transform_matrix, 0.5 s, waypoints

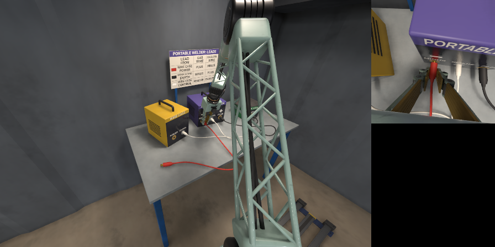R 823 -451 80, 32 -5 -95, -15 -99 0, 23. Base. Camera 57 166 678, 74 -41 -54, -49 -87 0
matrix: 0.935 -0.145 0.323 0.823 -0.136 -0.989 -0.051 -0.451 0.327 0.003 -0.945 0.080; gripper: 0.023
base: 0.000 0.000 0.000

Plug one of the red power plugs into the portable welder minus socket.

matrix: 0.932 -0.144 0.333 0.837 -0.134 -0.990 -0.052 -0.454 0.337 0.004 -0.942 0.081; gripper: 0.000
